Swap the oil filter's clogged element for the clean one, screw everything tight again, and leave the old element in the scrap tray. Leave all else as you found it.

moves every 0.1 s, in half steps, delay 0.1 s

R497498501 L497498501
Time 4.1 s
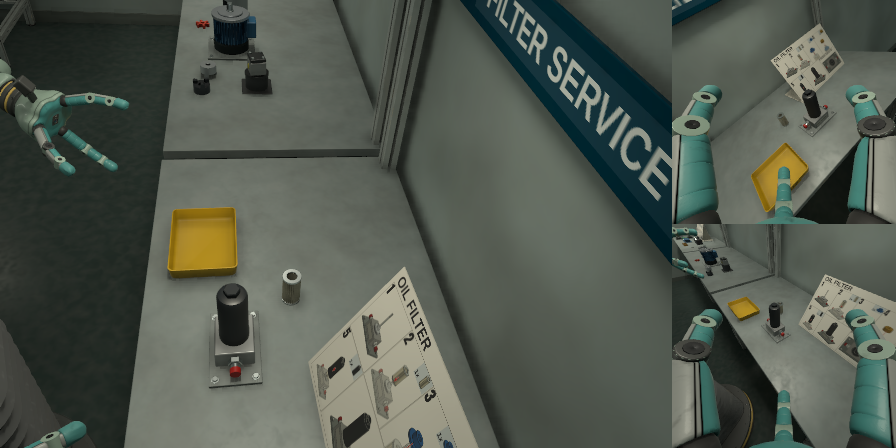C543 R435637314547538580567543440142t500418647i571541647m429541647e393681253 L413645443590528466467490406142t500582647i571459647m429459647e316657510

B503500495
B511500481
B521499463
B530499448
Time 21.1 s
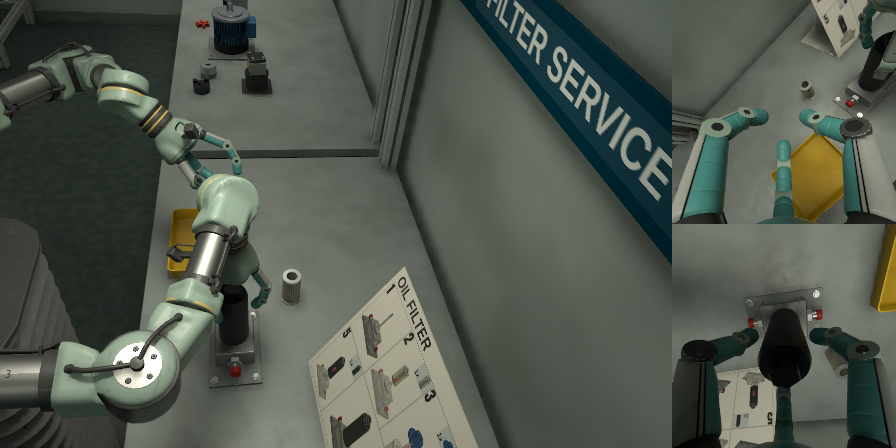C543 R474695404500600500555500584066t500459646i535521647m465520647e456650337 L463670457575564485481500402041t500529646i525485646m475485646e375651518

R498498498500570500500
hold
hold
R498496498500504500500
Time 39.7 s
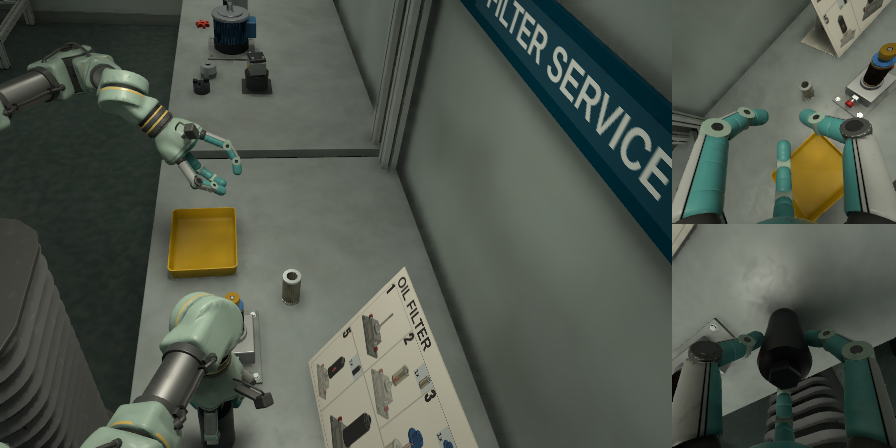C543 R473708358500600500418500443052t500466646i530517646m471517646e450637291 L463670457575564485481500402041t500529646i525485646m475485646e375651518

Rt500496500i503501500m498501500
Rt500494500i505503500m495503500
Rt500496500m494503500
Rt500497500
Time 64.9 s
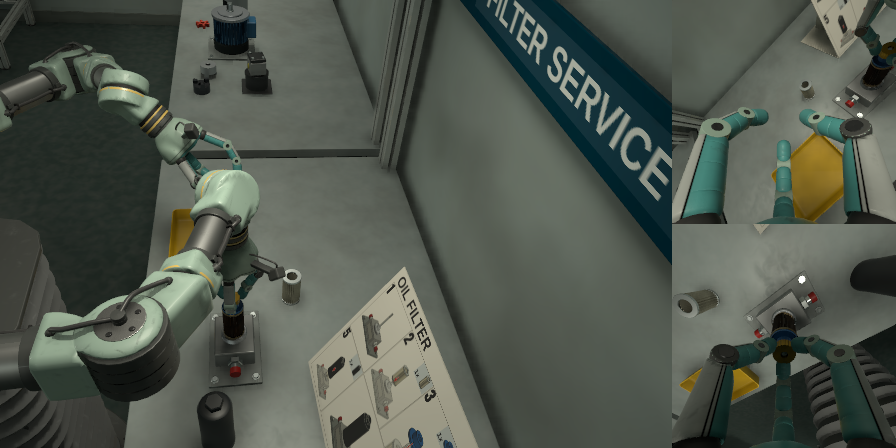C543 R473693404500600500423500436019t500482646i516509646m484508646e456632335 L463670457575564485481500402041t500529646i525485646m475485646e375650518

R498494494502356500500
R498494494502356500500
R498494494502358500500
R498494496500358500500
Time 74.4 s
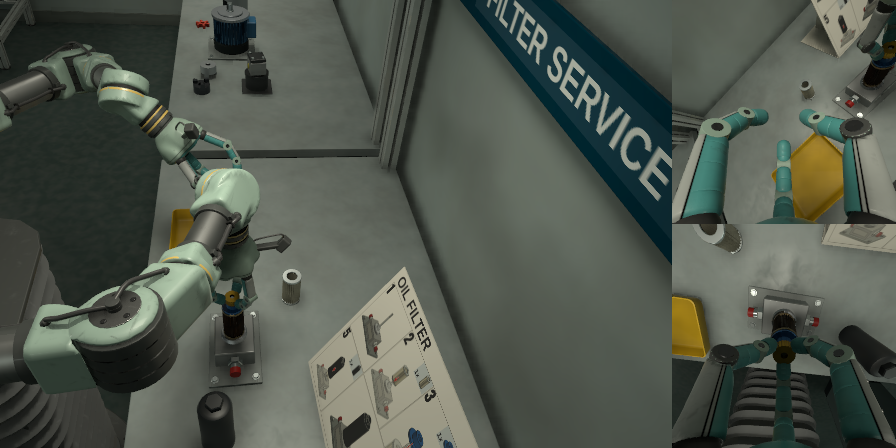C543 R474692404500600500489500401019t500483646i515509646m483509646e455627336 L463670457575564485481500402041t500529646i525485646m475485646e375650518

R496494496500356500500
R496494496500356500500
R496494496500356500500e498492506
R498494494502356500500
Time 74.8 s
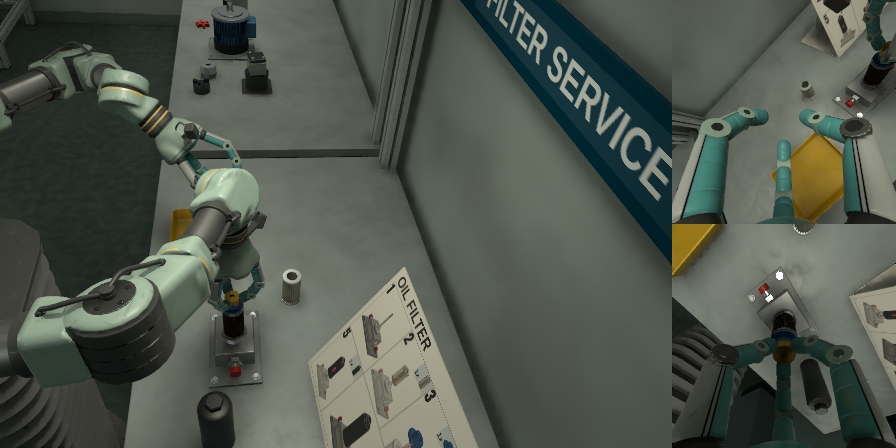C543 R473692404500600500564500423019t500482646i515509646m484509646e455624336 L463670457575564485481500402041t500529646i525485646m475485646e375650518

R498494494502356500500
R498494494502356500500
R498494496500358500500
R500494496500370500500
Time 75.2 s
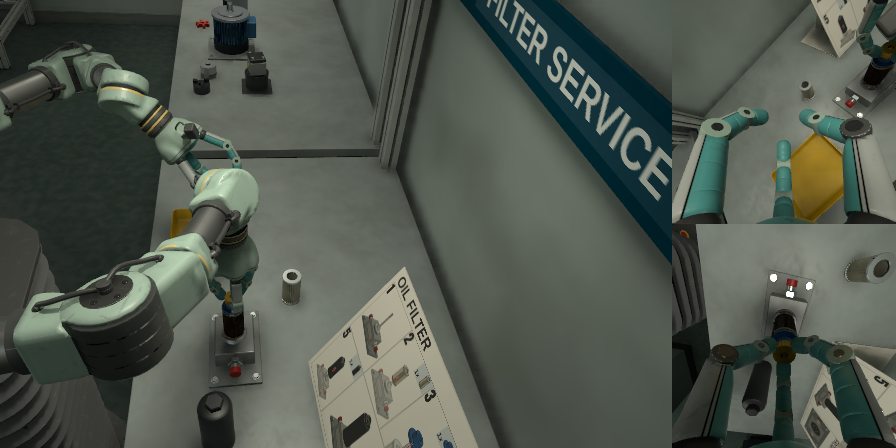C543 R473692404500600500600500494019t500482646i515509646m484509646e454622336 L463670457575564485481500402041t500529646i525485646m475485646e375650518

R500494496500382500500
R500494496502400500500m520490488e493474513
R500494496502432500500
hold
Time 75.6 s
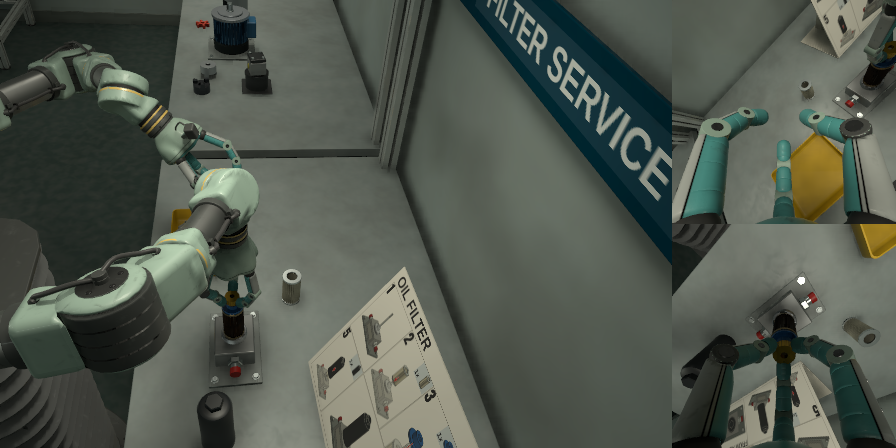C543 R473692404500600500581500559019t500482646i515509646m484509646e454620337 L463670457575564485481500402041t500529646i525485646m475485646e375650518

hold
hold
R500494496500500498500
hold
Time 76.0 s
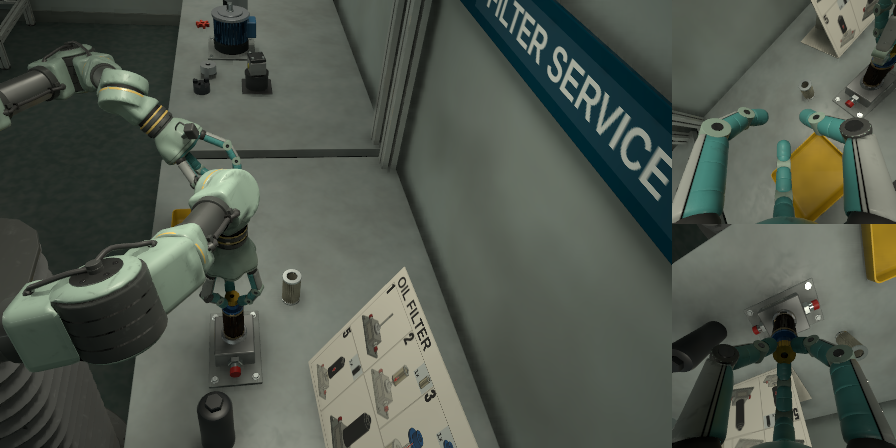C543 R473692404499600500571500571019t500483646i515508646m484510646e453617337 L463670457575564485481500402041t500529646i525485646m475485646e375650518

hold
Rt500514493i480491489m518489489
R500494496500504500500t500507497i490496496m509494496
R500494498500508500500t500499500i500500501m500500501
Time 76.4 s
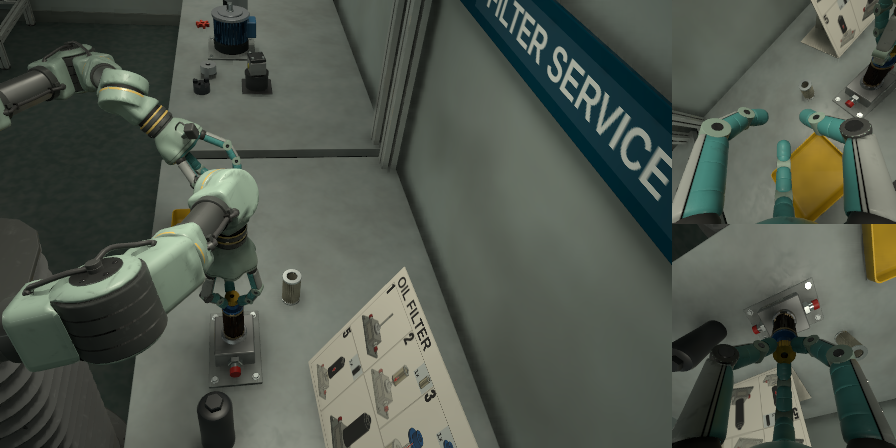C543 R473692404500600500571500571020t500482646i515508646m484509646e453617337 L463670457575564485481500402041t500529646i525485646m475485646e375650518

R500496498500522500500t500498500i501501500m499501500
R500496498500540500500t500498499i502501499m498501499
R498498496500574500500t500497499i502502499m497502499
R498498496500606500500t500495500i505504499m494503500
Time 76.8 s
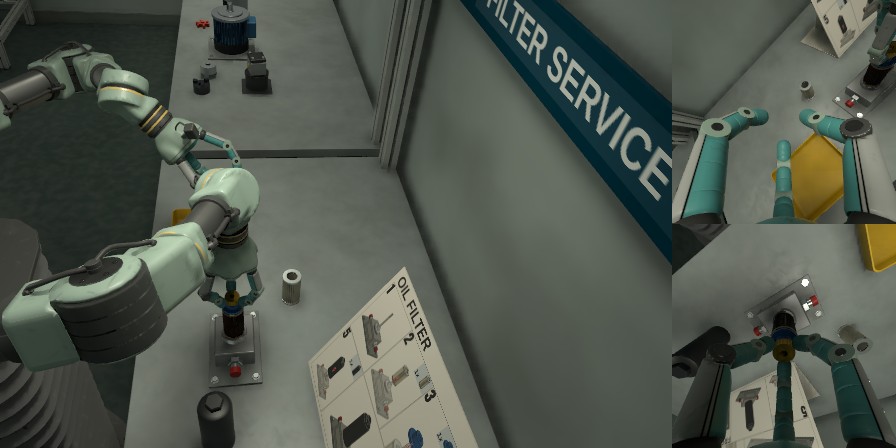C543 R474692404500600500580500560025t500479646i519509646m483510646e453617338 L463670457575564485481500402041t500529646i525485646m475485646e375650518

R498498496498628500500t500495501i505505500
R498498498498636500500t500496501i504503500
R498498498498638500500m498501501
R496498498500640498500
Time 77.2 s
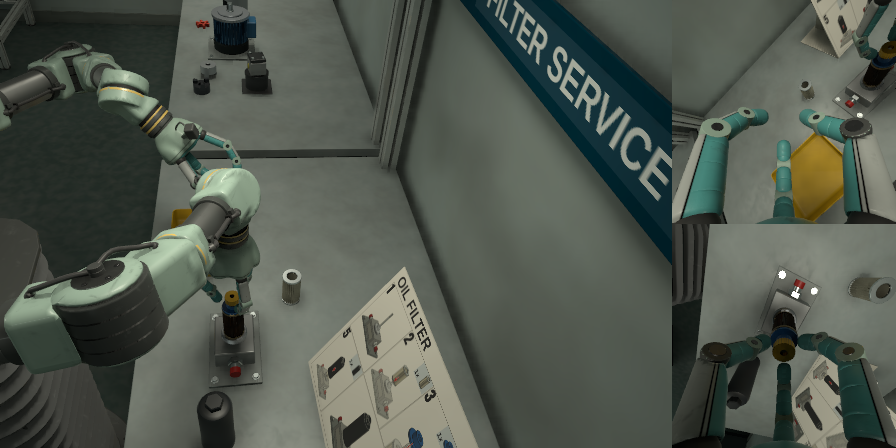C543 R474692404500600500600500496037t500474646i523513646m477513646e453618337 L463670457575564485481500402041t500529646i525485646m475485646e375650518

R496498498500640498500
R496498498500640500500
R498498496500640500500
R498498496500640500500
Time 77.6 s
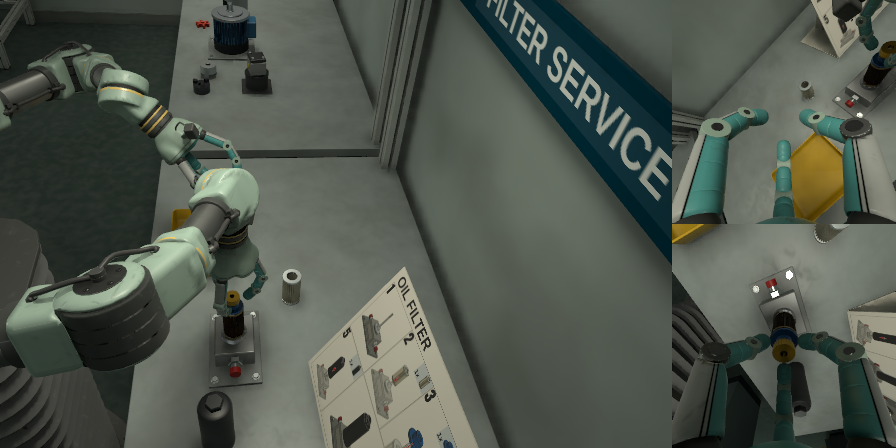C543 R473692404500600500568500426038t500474646i524513646m476514647e454619337 L463670457575564485481500402041t500529646i525485646m475485646e375650518

R498498498498640500500
R496498498498640500500
R498498498498640500500
R498498498500640500500
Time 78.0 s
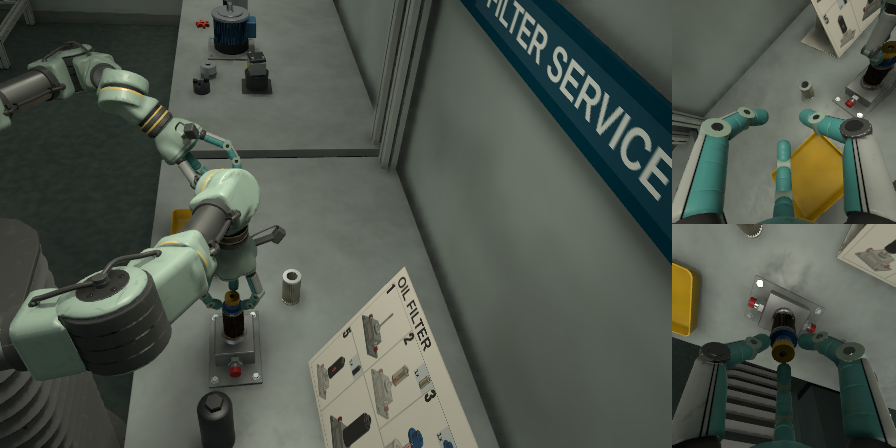C543 R473692404500600500496500400038t500474646i524513646m476514647e454621337 L463670457575564485481500402041t500529646i525485646m475485646e375650518

R498498498500642500500
R498498496500642500500
R496498498498640500500
R496496498498640500500
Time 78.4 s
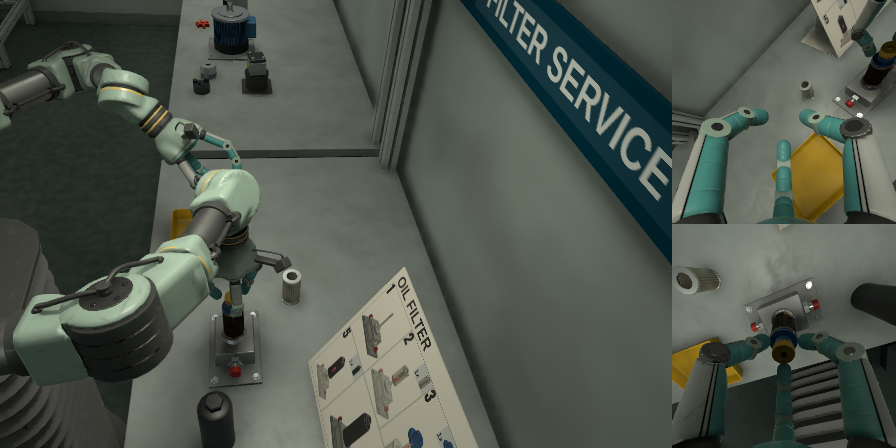C543 R474692404499600501426500433038t500474646i524513646m476514647e455623336 L463670457575564485481500402041t500529646i525485646m475485646e375650518

R496498498498640500500
R498498498498640498500
R498498498498640500500
R498498498500640500500
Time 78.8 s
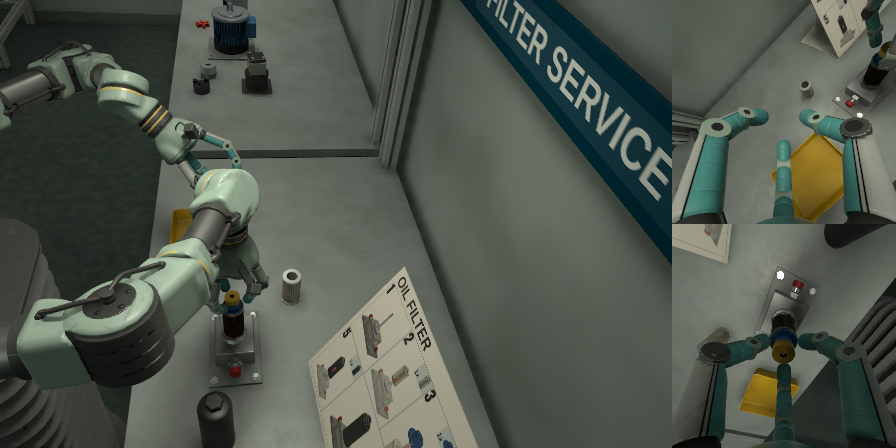C543 R473692404500600500400500505038t500474646i524513646m476514647e455625336 L463670457575564485481500402041t500529646i525485646m475485646e375650518

R498498498500640500500
R496498498500640500500
R496498498498640500500
R498498498498640500500
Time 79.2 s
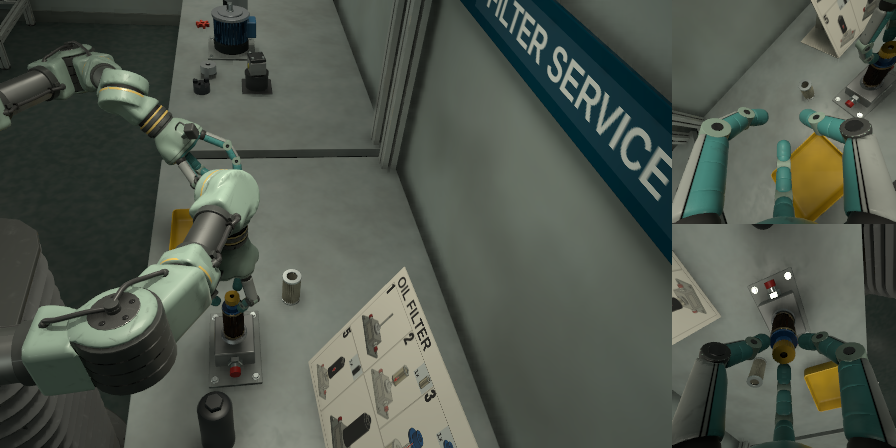C543 R473692404500600501433499574038t500474646i524513646m476514647e455628335 L463670457575564485481500402041t500529646i525485646m475485646e375650518

R498498498498640500500
R498498498498634500500
R498498498500598500500
hold
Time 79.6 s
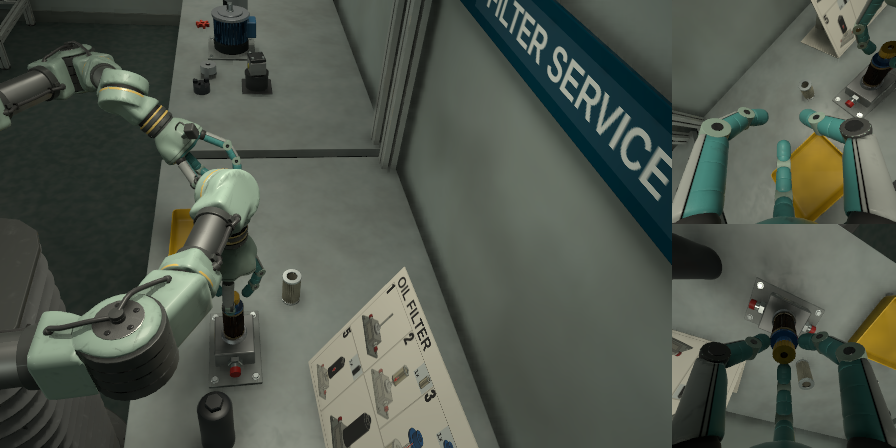C543 R473692404500600500503500600038t500474646i524513646m476514647e456631335 L463670457575564485481500402041t500529646i525485646m475485646e375650518

hold
hold
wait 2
Rt500508500i494497500m508496500
Rt500502500i498499500m503498499
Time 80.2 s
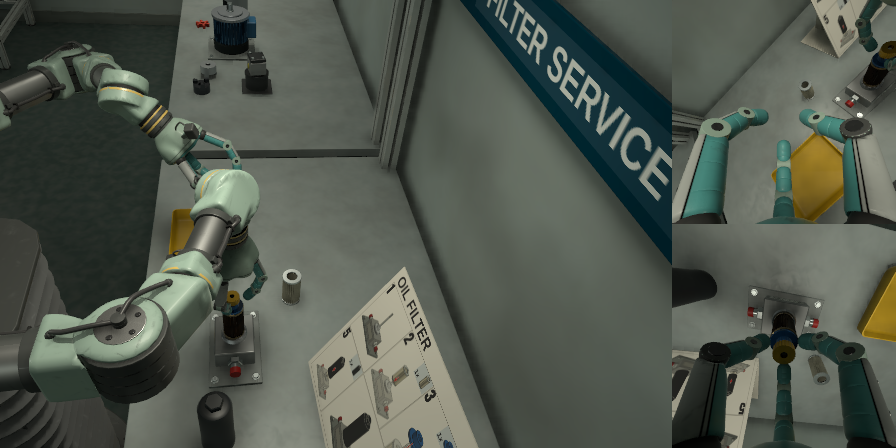C543 R473692404500600500518500598038t500474646i524513646m476514647e456632335 L463670457575564485481500402041t500529646i525485646m475485646e375650518

Rt500507497i491495497m510494496
Rt500505500i496498500m505497500
Rt500503501m502499501
Rt500498501i501501501m499500501
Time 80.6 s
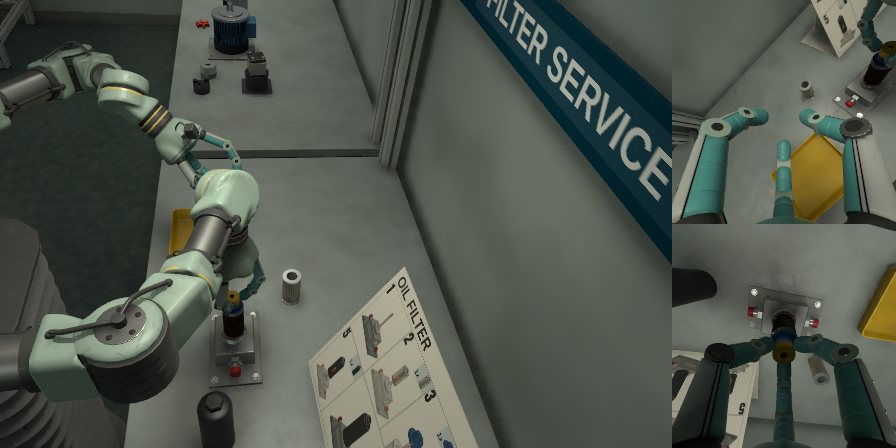C543 R473692404500600500518500598023t500480645i518510645m483510645e456632335 L463670457575564485481500402041t500529646i525485646m475485646e375650518

Rt500504497i492496496m508495495
Rt500511494i485491492m516491491
Rt500509495i487493493m513492492
Rm512493493
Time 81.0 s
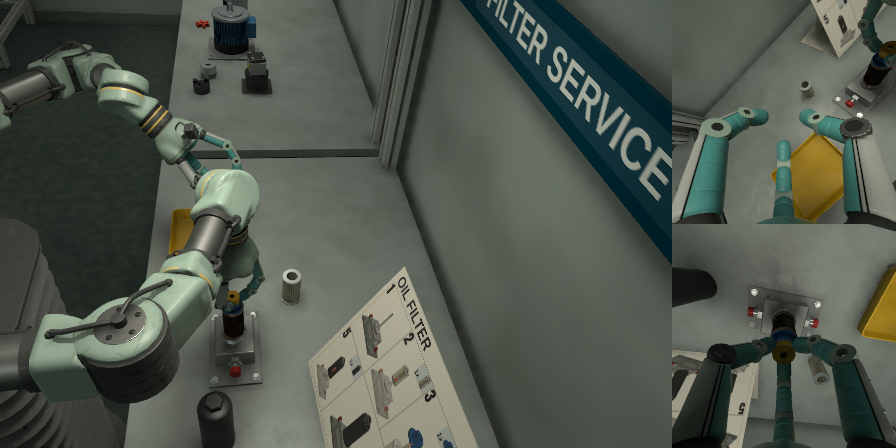C543 R473692404499600500518500598021t500481645i516509645m484509645e456632335 L463670457575564485481500402041t500529646i525485646m475485646e375650518

R496496496500478498500
R498496496500436498500
R498494496500396500500t500508497i488493494
R498496496500374500500m514493493
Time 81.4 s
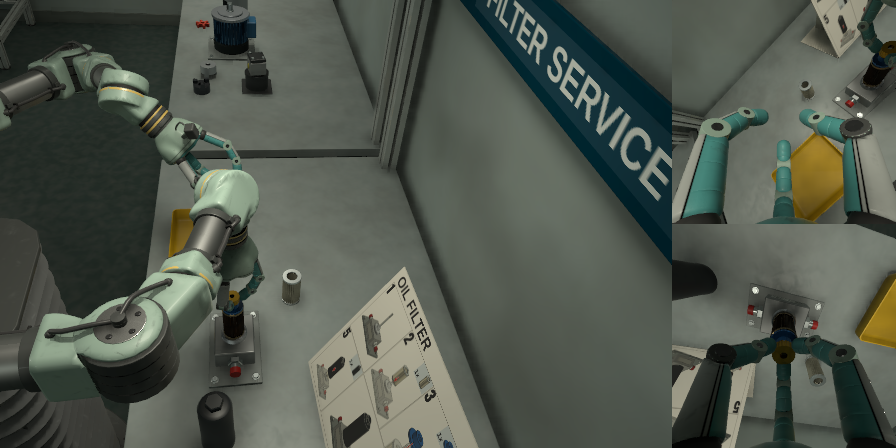C543 R473692404500600500507500600021t500482645i516510645m484509645e456632335 L463670457575564485481500402041t500529646i525485646m475485646e375650518

R498496498502366500500t500509496i487492493m515492492
R498496498502362500500t500511494i485490491m517491490
R498494498502360500500t500512494i483490490m519490489
R498494498502360500500
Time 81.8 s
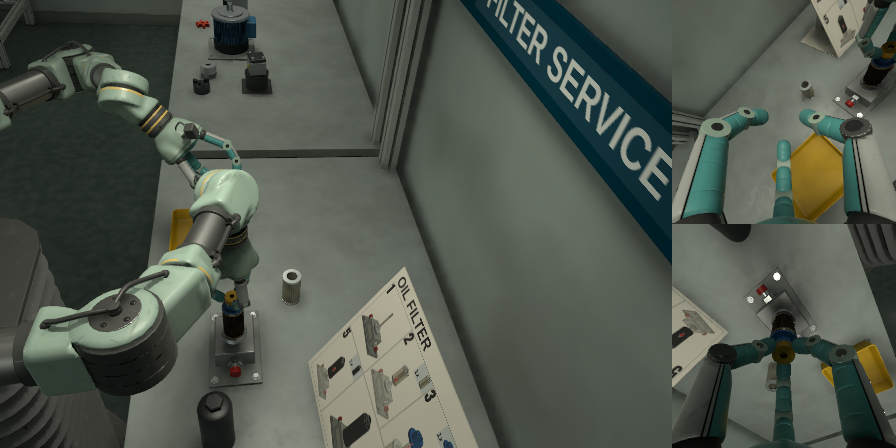C543 R473692404500600500439500579020t500482645i516509645m484509645e455628335 L463670457575564485481500402041t500529646i525485646m475485646e375650518

R498494498502360500500
R498494498502360500500
R498494498502360500500
R496494498502362498500
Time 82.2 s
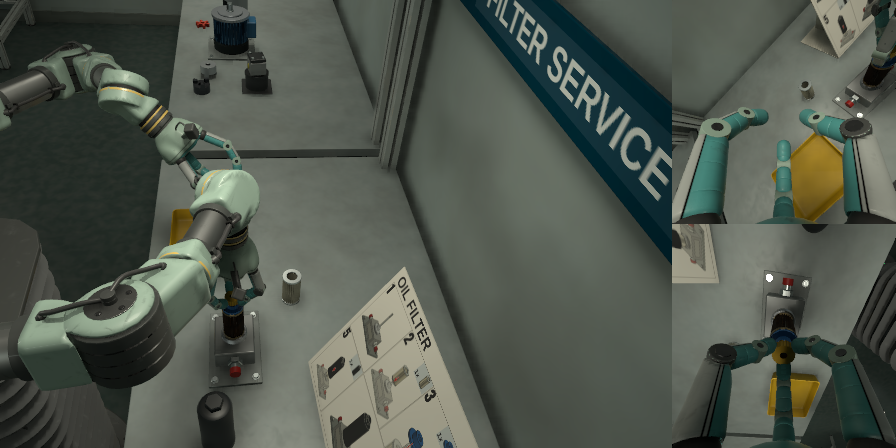C543 R473692404499600500401499513020t500482645i515509645m484509645e455625336 L463670457575564485481500402041t500529646i525485646m475485646e375650518

R496494498502362498500
R496494498502360500500
R496494498500360500500
R496494498500360500500
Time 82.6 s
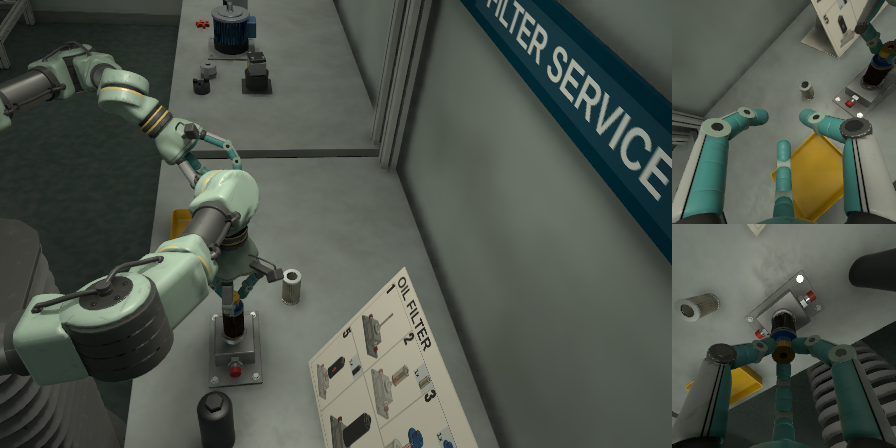C543 R473692404500600500420500440020t500482645i516509645m484509645e454622336 L463670457575564485481500402041t500529646i525485646m475485646e375650518

R496494498502360500500
R496494498502360500500
R496496498502360500500
R498498498500362500500
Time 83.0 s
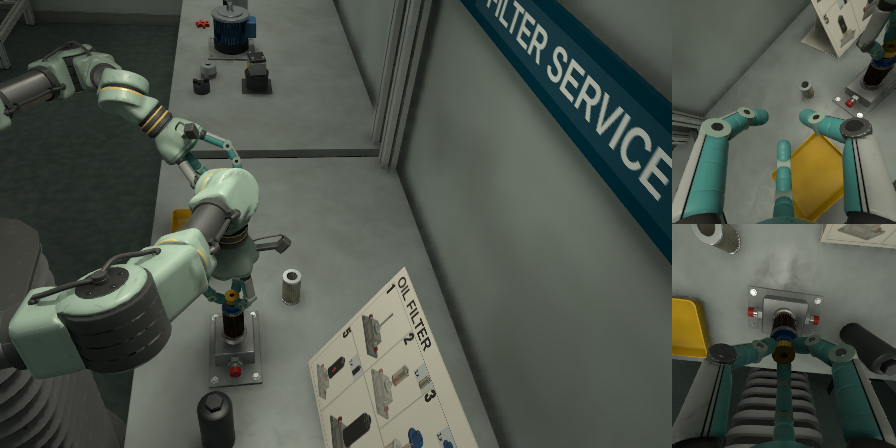C543 R473692404500600500486500401020t500482645i516509645m485509645e454620337 L463670457575564485481500402041t500529646i525485646m475485646e375650518

R498498498500362500500
R498498498500362500500
R496498498502360500500
R496496498502360502500
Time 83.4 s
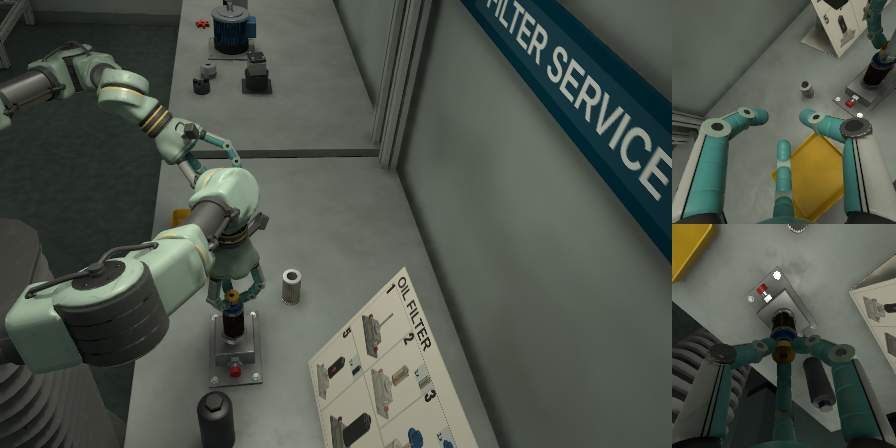C543 R473692404500600500560500420020t500482645i516509645m485509645e453618338 L463670457575564485481500402041t500529646i525485646m475485646e375650518

R496496498502360502500
R496496496500360500500
R496496496500360500500
R498498498502360500500
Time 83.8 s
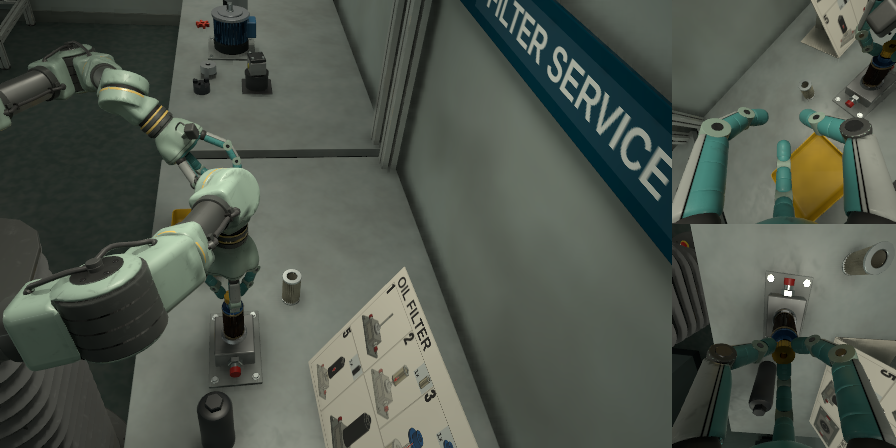C543 R473692404500600500599500485020t500482645i516509645m485509645e453617338 L463670457575564485481500402041t500529646i525485646m475485646e375650518

R498496498502384502500
R498494498502426500500
R498492496
R498490496
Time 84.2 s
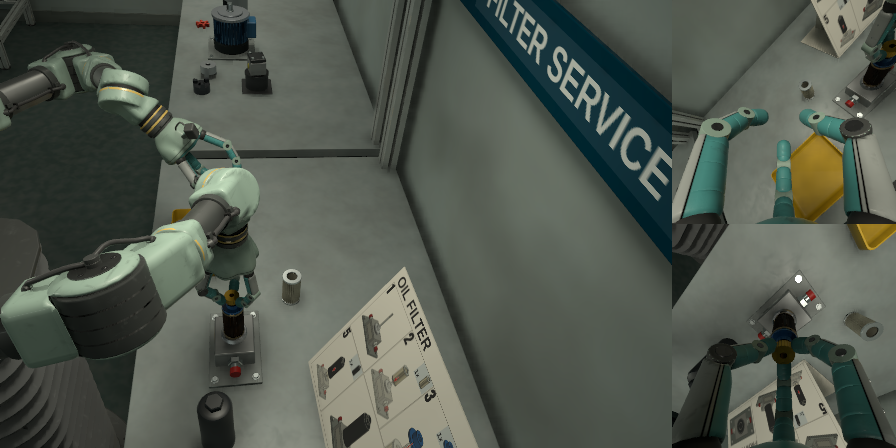C543 R473692404499600500587500550020t500482645i516509645m485509645e453616338 L463670457575564485481500402041t500529646i525485646m475485646e375650518

R498490498
hold
hold
hold
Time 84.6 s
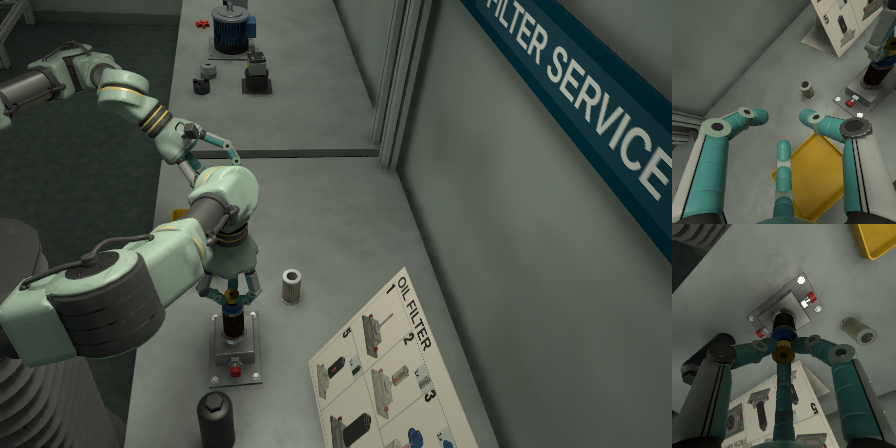C543 R473691404500600500584500554020t500482645i516509645m485509645e453615338 L463670457575564485481500402041t500529646i525485646m475485646e375650518

hold
R498476496500506500500
R499456492500512498500 L498498494
R504446474503520490500 L502500480504500506500
R508450450506522480500 L505504460505500516500
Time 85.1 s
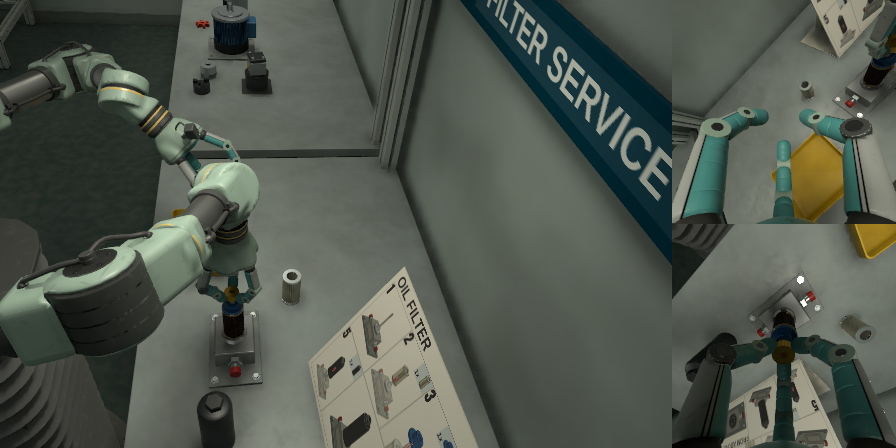C543 R474688404500600500585500552020t500482645i516509645m485509645e452614338 L463670457575564485481500402041t500529646i525485646m475485646e375650518

R518460417509526465500 L513508437506500527500
R527468388512528455500e490470375 L518512417507500537500
R532474370516528447500 L520516403509500543500
R533474364520528443500 L520516399511500545500
